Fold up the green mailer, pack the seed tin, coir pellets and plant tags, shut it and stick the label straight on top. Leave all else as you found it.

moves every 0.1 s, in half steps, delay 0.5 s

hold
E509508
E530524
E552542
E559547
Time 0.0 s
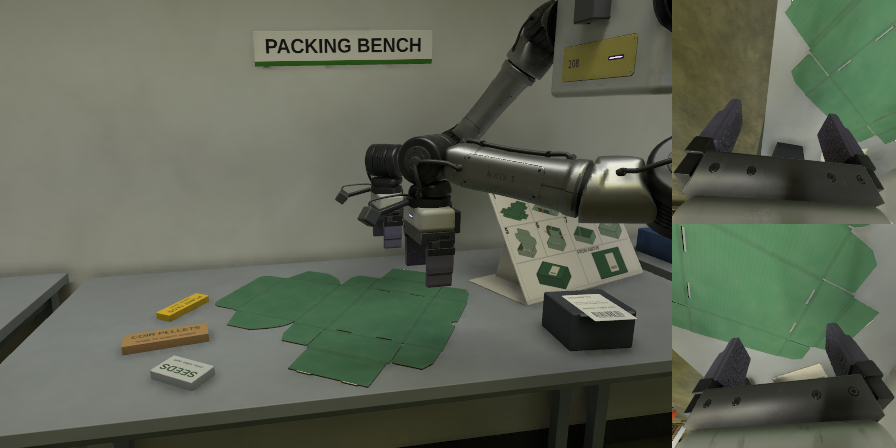C514 R528576516500600500485500599094e578534580 L536567434500600500485500599094e603526389

E544536
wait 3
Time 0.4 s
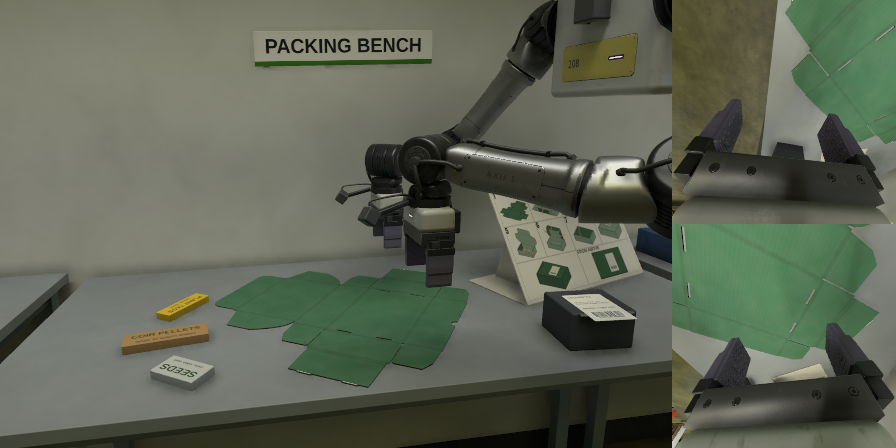C514 R528576516500600500485500599094e578534580 L536567434500600500485500599094e603526389

hold
hold
hold
hold
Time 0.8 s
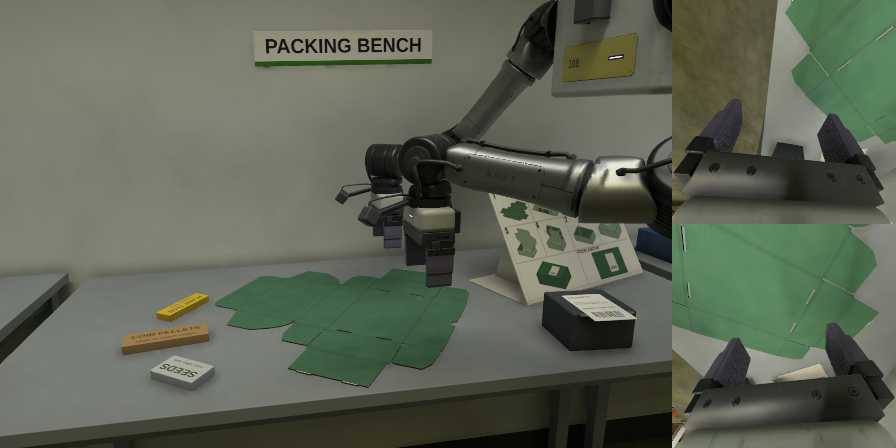C514 R528576516500600500485500599094e578534580 L536567434500600500485500599094e603526389

R500492500e500492500 L500492500e500492500
R500480500e500480500 L500480500e500480500
R500464500e500464500 L500464500e500464500
R500452500e500456500 L500452500e500456500
R500442500e498452502 L500442500e498452498
R500448500e498454500 L500448500e498454498
R498456500e500456500 L500456500e500456500
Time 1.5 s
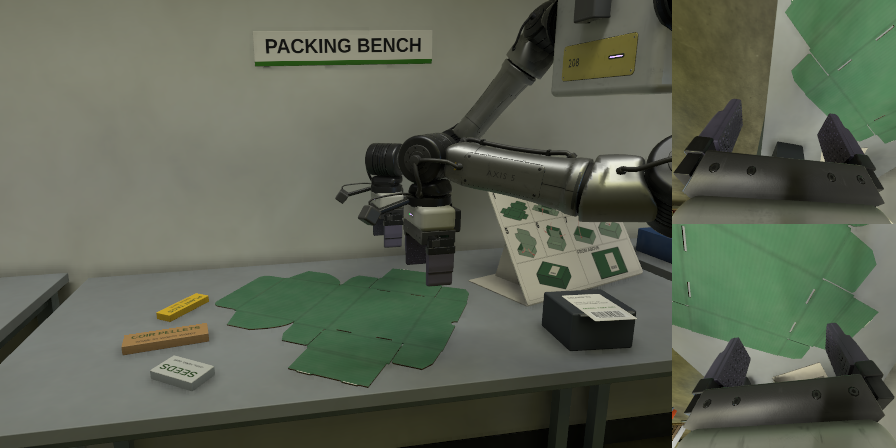C514 R528575516500600500485500599094e578533580 L536566434500600500485500599094e603526389

R500458500e500456500 L500458500e500456500
R500458500e500456500 L500458500e500456500
R500456500e500456500 L500456500e500456500
R500458500e500456500 L500458500e500458500
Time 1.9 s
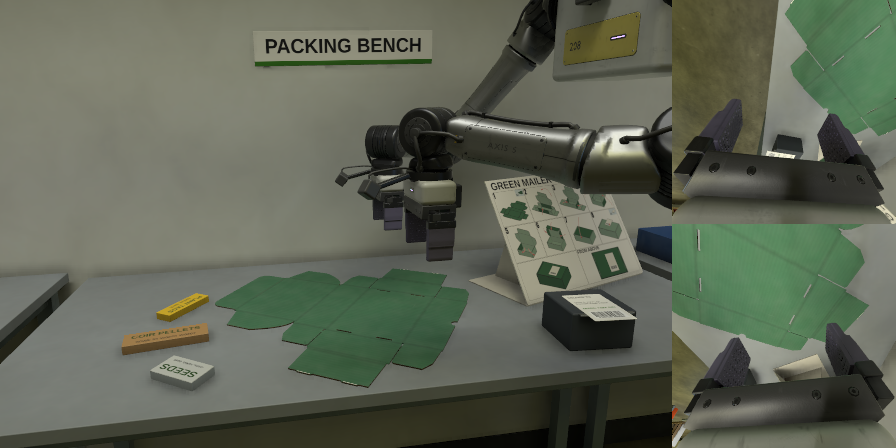C514 R528563516500600500485500599094e578523581 L536554434500600500485500599094e603515388

R500458500e500458500 L500458500e500458500
R500458500e500458500 L500460500e500458500
R500462500e502458498 L500464500e502458500
R500474500e504462499 L500474500e504464503
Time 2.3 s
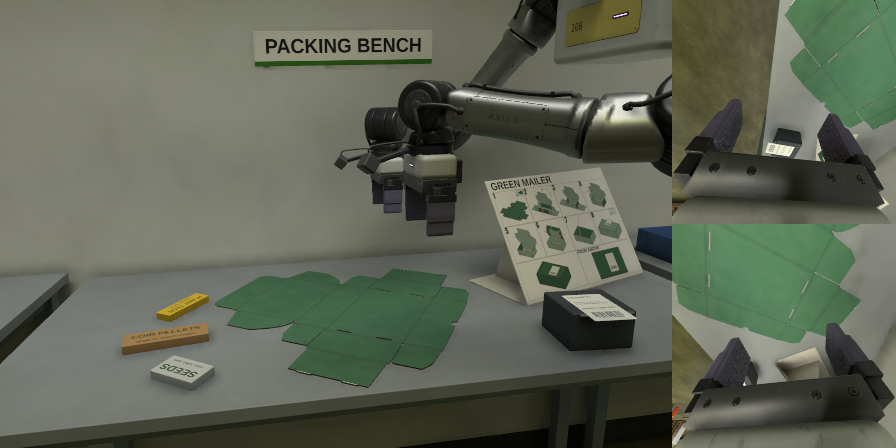C514 R528555516500600500485500599094e578516581 L536546434500600500485500599094e603508388

L500488500
hold
hold
hold
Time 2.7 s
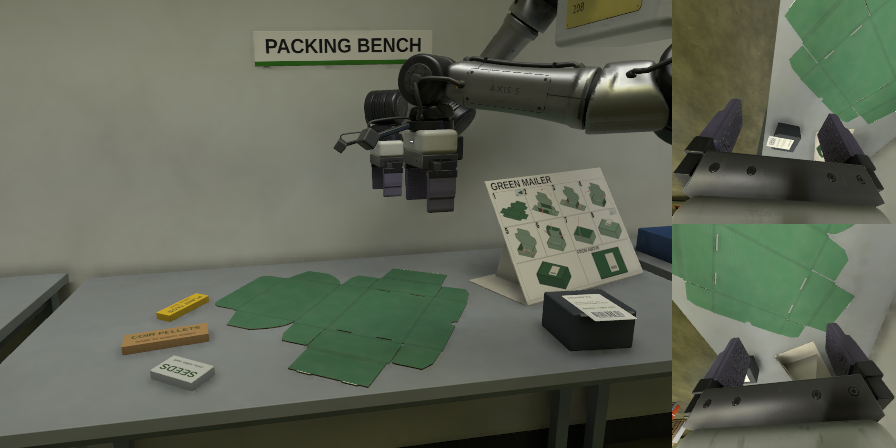C514 R528546516500600500485500599094e578507581 L536538434500600500485500599094e603499388

hold
B501500500
B508500500
B521500500
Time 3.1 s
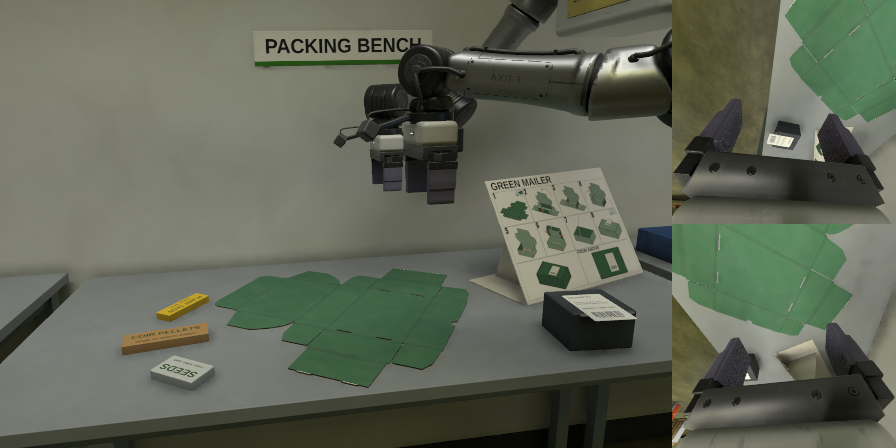C514 R528544516500600500485500599094e578502580 L536536434500600500485500599094e604495389

B536500500
B549500500
B557500500
R498498500 B561500500
B561500500
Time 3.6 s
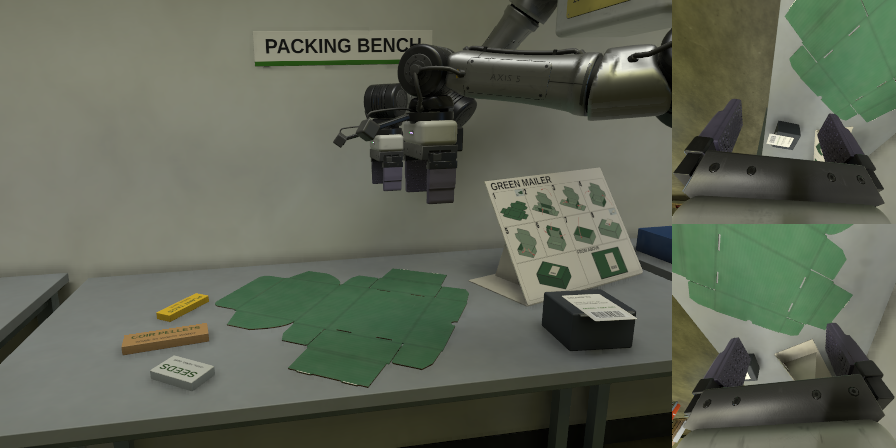C514 R527544516500600500485500599094e577502580 L535536434500600500485500599094e602495389

B557500500
B548500500
B534500500
B519500500
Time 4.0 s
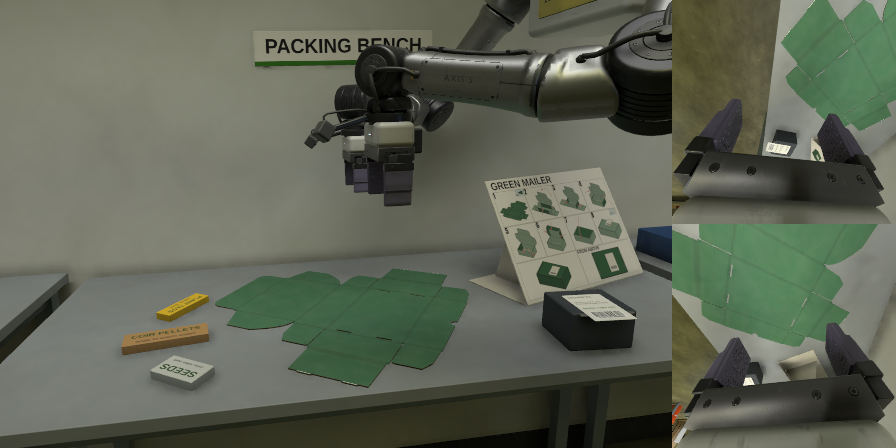C514 R509544513500600500485500599094e559502577 L517535431500600500485500599094e584495386

hold
hold
hold
hold
